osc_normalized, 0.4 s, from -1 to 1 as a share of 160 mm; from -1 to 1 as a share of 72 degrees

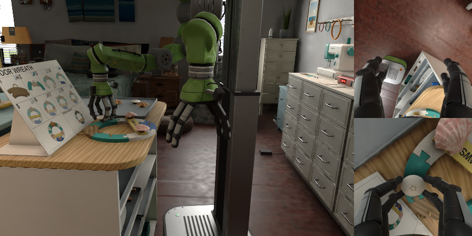R 491 104 39, 0 0 -100, -78 63 1, 42, tips 18 -28 146, 18 29 147, -18 28 146, -18 -27 147. L 172 620 120, 0 0 -100, 95 33 0, 126, tips 18 74 147, 18 -74 147, -18 -74 147, -18 74 147. Base. Camera 297 1309 359, -10 -96 -26, -100 10 1

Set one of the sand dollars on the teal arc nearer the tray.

[-0.002, -0.006, -0.025, 0.000, 0.000, 0.000, 0.40, 0.000, 0.000, 0.000, 0.000, 0.009, 0.004, 0.000, 0.000, 0.000, 0.000, 0.000, 0.000, 0.000, 0.000, 0.000, 0.000, 0.000, 0.000, -1.00, 0.000, 0.000, 0.000, 0.000, 0.000, 0.000, 0.000, 0.000, 0.000, 0.000, 0.000, 0.000, 0.000, 0.000, 0.000]
